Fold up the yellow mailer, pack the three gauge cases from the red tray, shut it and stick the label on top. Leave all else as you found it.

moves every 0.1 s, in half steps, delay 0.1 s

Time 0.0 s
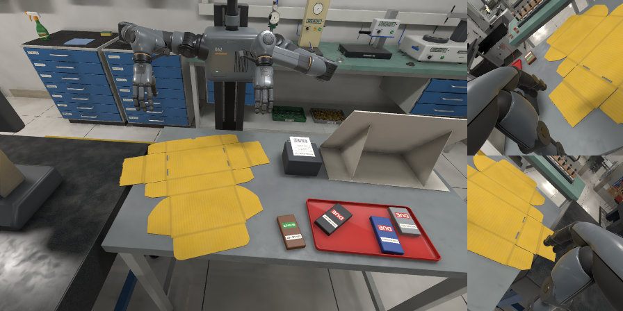C542 R422606446499600501505501400096t517487622i529606624m506607625r482607621e374569548 L529605445500600501496499600096t517513622i529394623m506393625r482393621e608589500

hold
R500496500 L500496500
R500486500e500486500 L500486500e500486500
R500472500e500472500 L500474500e500472500
R500462500e500462500 L500462500e500462500
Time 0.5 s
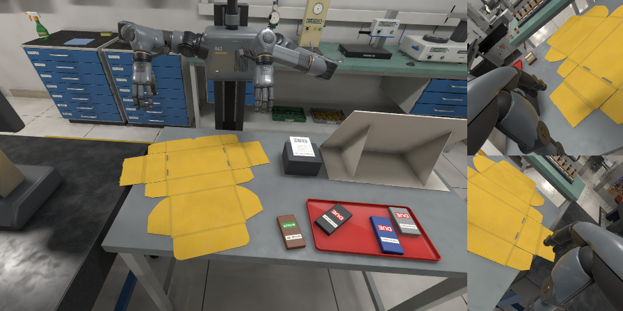C542 R422603446499600501505501400096t517487622i529606624m506607625r482607621e374568548 L529603445500600501496499600096t517513622i529394623m506393625r482393621e608588500

R501452502e500460500 L501452502e499458498
R500450500e500460500 L501450502e499458498
R500460500e500462500 L500460500e500462500
R500464500e500462500 L500464500e500462500
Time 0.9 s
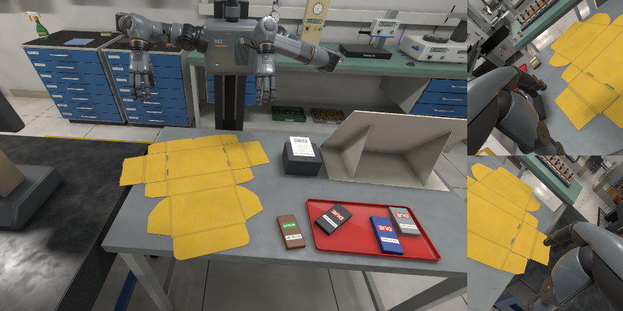C542 R422595446499600500505501400096t517487622i529606624m506607625r482607621e374559548 L529594445500600501496499600096t517513622i529394623m506393625r482393621e608579499

R500464500e500462500 L500464500e500464500
R500462500e500462500 L500462500e500462500
R501460502e500462500 L500460500e500462500
R501460502e500462500 L500460500e500460500
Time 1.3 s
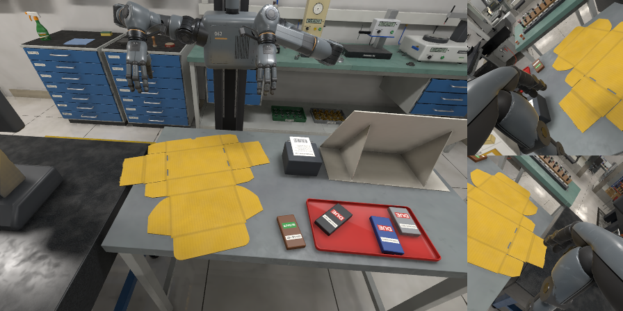C542 R422585446499600501505501400096t517487622i529606624m506607625r482607621e374551548 L529585445500600501496499600096t517513622i529394623m506393625r482393621e608571499

R500464500e500462500 L500464500e500462500
R500464500e500462500 L500464500e501464502
R500460500e500460500 L500460500e500460500
R500458500e500458500 L500458500e500458500
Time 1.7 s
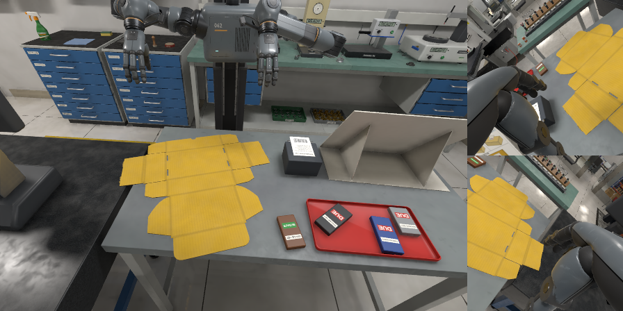C542 R422577446499600501505501400096t517487622i529606624m506607625r482607621e374543548 L529576445500600501496499600096t517513622i529394623m506393625r482393621e608562499

R500460500e500458500 L501460502e500460500
R500464500e500460500 L501466502e501462502
R500476500e499464503 L500476500e502468504
R500490500 L500488500
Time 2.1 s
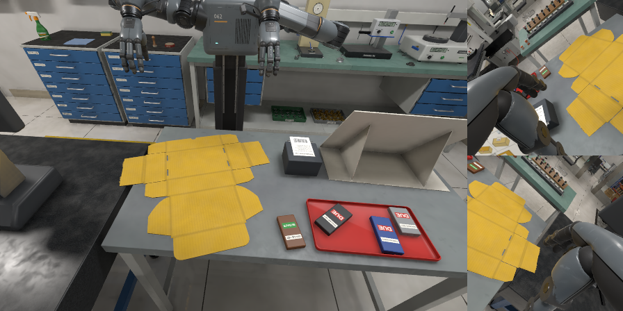C542 R422569446499600501505501400096t517487622i529606623m506607625r482607621e374534548 L529568445500600501496499600096t517513622i529394623m506393625r482393621e608554500

L500498500
R500500500
hold
hold
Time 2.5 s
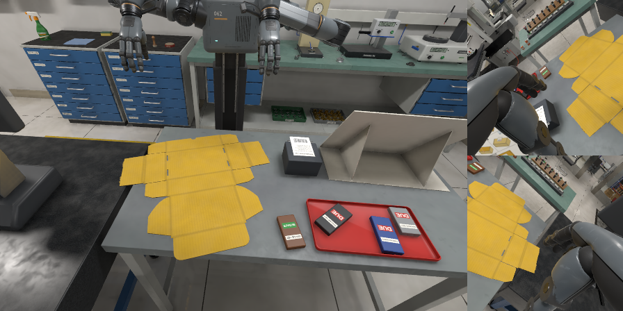C542 R422568446499600501505501400096t517487622i529606623m506607625r482607621e374531548 L529568445500600501496499600096t517513622i529394623m506393625r482393621e608552500

hold
B501500496
B503500488
B506500477
R497500499 L496500497 B509500467
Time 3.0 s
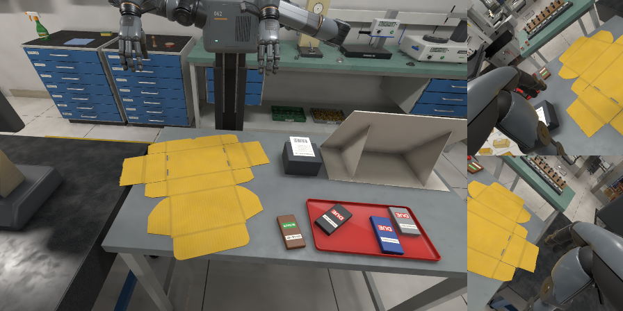C542 R422568447499600501504501400096t517487622i529606623m506607625r482607621e374531549 L528567445500600501496499600096t517513622i529394623m506393625r482393621e607552498

B511500458
B512499450
R498500501 B514499443
B516499438
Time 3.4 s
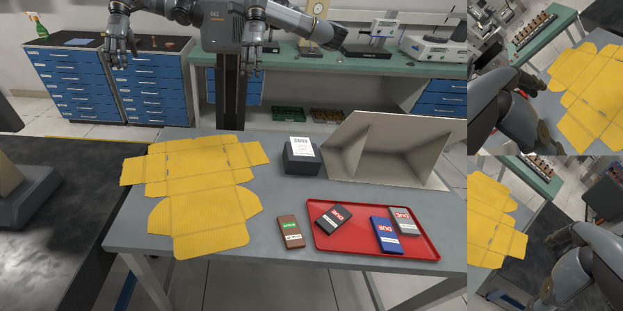C542 R407568453499600501491501400096t517487622i529606623m506607625r482607621e373532560 L512568437500600501509499600096t517513622i529394623m506393625r482393621e598552481

L498498501 B518499432
R498500501 B520499427
B521498423
B521498420
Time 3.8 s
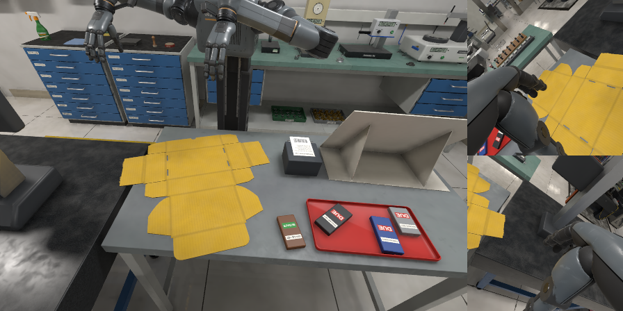C542 R385568467499600501471501404096t517487622i529606623m506607625r482607621e373532578 L485567430500600501529499596096t517513622i529394623m506393625r482393621e577552456

B521498419
R499500503 B521498420
B521498420
B520498422
